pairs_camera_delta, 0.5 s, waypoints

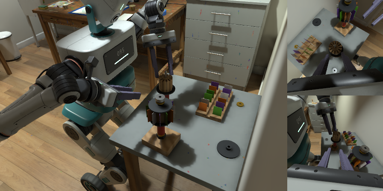R -39 -8 778, 63 3 77, 70 40 -59, 36. L 85 -92 919, 17 96 23, -97 21 -16, 51. Base. Camera 652, -7 -79 -61

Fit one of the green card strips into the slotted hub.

R: position x=+0 y=+0 z=+0 rotation rx=-0.1 ry=+0.0 rz=+0.1 | L: position x=+59 y=-3 z=+15 rotation rx=+3.4 ry=+37.0 rz=+28.7 grip=-31 | base forward=+0 left=+0 turn_left=+0.0
